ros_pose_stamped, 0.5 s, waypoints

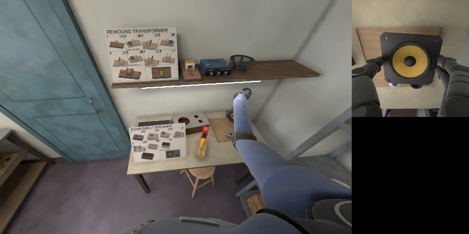R 928 -657 907, 2 0 -100, -7 -100 0, 130, tips 0 -78 177, 15 75 178, -15 75 179. Base. Head -5 45. Camera 141 -18 1751, 70 -6 -71, -10 -100 -1
pose: {position: {x: 0.9283, y: -0.6573, z: 0.9065}, orientation: {x: 0.999, y: -0.034, z: 0.008, w: 0.002}}
gripper: {position: 0.1300}
thumb: {thumb_x: 0.0000, thumb_y: -0.0777, thumb_z: 0.1774}
index: {index_x: 0.0152, index_y: 0.0748, index_z: 0.1783}
middle: {middle_x: -0.0152, middle_y: 0.0748, middle_z: 0.1789}
base: {forward: 0.0000, left: 0.0000, turn_left: 0.000}
head: {pan: -0.096, tilt: 0.789}

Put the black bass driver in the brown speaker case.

pose: {position: {x: 0.9547, y: -0.5470, z: 0.9469}, orientation: {x: 1.000, y: -0.014, z: 0.003, w: 0.000}}
gripper: {position: 0.1150}
thumb: {thumb_x: 0.0000, thumb_y: -0.0562, thumb_z: 0.1797}
index: {index_x: 0.0152, index_y: 0.0573, index_z: 0.1803}
middle: {middle_x: -0.0152, middle_y: 0.0584, middle_z: 0.1809}
